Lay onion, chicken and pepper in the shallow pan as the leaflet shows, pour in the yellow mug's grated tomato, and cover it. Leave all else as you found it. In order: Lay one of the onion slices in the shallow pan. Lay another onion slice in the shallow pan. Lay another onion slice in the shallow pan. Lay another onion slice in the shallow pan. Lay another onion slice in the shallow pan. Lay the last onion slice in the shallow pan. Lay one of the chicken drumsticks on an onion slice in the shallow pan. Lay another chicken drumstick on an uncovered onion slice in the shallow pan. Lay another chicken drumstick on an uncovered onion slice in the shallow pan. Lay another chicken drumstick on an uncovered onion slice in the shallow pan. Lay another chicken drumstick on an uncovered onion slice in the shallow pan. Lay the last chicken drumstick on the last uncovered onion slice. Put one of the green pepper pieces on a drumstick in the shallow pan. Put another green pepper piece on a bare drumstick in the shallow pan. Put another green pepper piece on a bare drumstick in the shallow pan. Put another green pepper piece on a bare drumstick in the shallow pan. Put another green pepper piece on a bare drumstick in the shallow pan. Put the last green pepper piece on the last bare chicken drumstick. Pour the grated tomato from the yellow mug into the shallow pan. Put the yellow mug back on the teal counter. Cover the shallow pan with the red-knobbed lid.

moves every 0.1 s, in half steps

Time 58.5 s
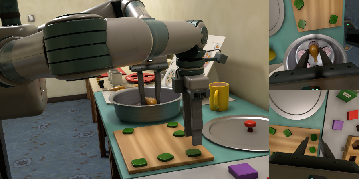C514 R532588443500600500515500401051e475516380 L509589526499600501402500480045e487498606

L503560492
L500536502
L498518502
hold
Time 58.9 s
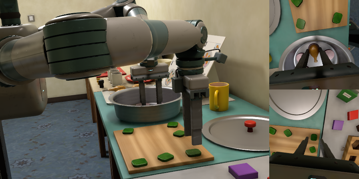C514 R532588443500600500515500401051e475516380 L509595526500600500402500480045e489503605

L498502502
hold
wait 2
L498500502500500500520
hold
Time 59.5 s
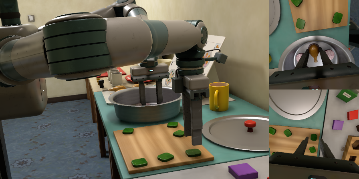C514 R532588443500600500515500401051e475516380 L509596526500600500402500480059e489503605

hold
L498498502
L498494502
L498474502
L497452506
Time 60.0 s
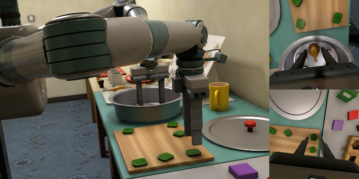C514 R532588443500600500515500401051e475516380 L509595526500600500402500480065e489503605

L496426530500502500500e480456527
L493412560500504500500
L487420599500510500500
L483442627500520500500
